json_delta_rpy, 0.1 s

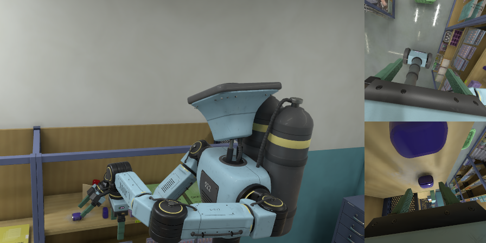R 488 -512 1086, 69 1 -72, -4 100 -2, 67. L 417 -63 1285, 0 0 -100, 0 -100 0, 110. Camera 645 966 2014, -37 -88 -30, -93 36 9

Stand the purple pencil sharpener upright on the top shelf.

{"right": {"position": {"x": -0.1, "y": 0.5, "z": -0.3}, "rotation": {"roll": 0.2, "pitch": 0.1, "yaw": 0.0}}}
